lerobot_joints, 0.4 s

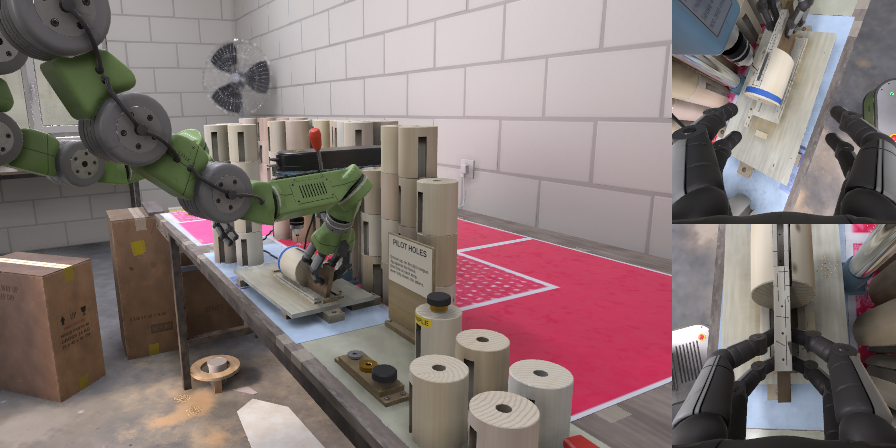R joints 1 27 13 52 61 -102 44, 631 -85 88, 12 49 -86, 97 -25 0, 8, tips 18 -12 145, 18 12 145, -18 12 145, -18 -12 146. L joints 10 -9 66 42 69 -104 23, 588 141 173, 28 -54 -79, -95 -8 -29, 104, tips 18 60 146, 18 -60 147, -18 -60 146, -18 60 147. Torso joints 732. Base. Camera -152 -965 466, 67 71 -22, 72 -69 -2
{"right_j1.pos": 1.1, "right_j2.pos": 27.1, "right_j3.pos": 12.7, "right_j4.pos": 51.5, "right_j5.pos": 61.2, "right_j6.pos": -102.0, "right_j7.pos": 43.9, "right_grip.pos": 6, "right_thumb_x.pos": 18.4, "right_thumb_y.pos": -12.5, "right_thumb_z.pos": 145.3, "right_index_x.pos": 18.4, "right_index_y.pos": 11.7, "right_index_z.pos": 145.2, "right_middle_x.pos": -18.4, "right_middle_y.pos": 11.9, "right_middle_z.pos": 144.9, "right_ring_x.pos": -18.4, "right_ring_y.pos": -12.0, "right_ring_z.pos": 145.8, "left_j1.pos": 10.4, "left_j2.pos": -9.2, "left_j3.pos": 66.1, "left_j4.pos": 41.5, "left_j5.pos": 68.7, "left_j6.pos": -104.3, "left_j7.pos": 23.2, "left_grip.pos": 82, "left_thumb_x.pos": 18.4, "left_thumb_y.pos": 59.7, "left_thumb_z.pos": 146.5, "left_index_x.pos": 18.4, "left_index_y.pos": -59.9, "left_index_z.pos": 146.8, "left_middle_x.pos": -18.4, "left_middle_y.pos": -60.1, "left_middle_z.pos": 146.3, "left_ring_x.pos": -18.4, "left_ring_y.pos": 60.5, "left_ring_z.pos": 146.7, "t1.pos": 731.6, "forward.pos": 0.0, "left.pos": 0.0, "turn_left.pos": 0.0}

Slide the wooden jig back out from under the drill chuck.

{"right_j1.pos": 0.6, "right_j2.pos": 21.8, "right_j3.pos": 15.7, "right_j4.pos": 56.3, "right_j5.pos": 62.2, "right_j6.pos": -104.5, "right_j7.pos": 46.6, "right_grip.pos": 0, "right_thumb_x.pos": 18.4, "right_thumb_y.pos": 24.9, "right_thumb_z.pos": 117.9, "right_index_x.pos": 18.4, "right_index_y.pos": -38.1, "right_index_z.pos": 100.3, "right_middle_x.pos": -18.4, "right_middle_y.pos": -37.4, "right_middle_z.pos": 101.4, "right_ring_x.pos": -18.4, "right_ring_y.pos": 38.4, "right_ring_z.pos": 100.0, "left_j1.pos": 7.0, "left_j2.pos": -4.3, "left_j3.pos": 59.9, "left_j4.pos": 39.0, "left_j5.pos": 67.8, "left_j6.pos": -104.1, "left_j7.pos": 12.5, "left_grip.pos": 83, "left_thumb_x.pos": 18.4, "left_thumb_y.pos": 59.7, "left_thumb_z.pos": 146.4, "left_index_x.pos": 18.4, "left_index_y.pos": -60.6, "left_index_z.pos": 146.6, "left_middle_x.pos": -18.4, "left_middle_y.pos": -60.6, "left_middle_z.pos": 147.0, "left_ring_x.pos": -18.4, "left_ring_y.pos": 59.9, "left_ring_z.pos": 146.5, "t1.pos": 731.6, "forward.pos": 0.0, "left.pos": -0.1, "turn_left.pos": 0.0}
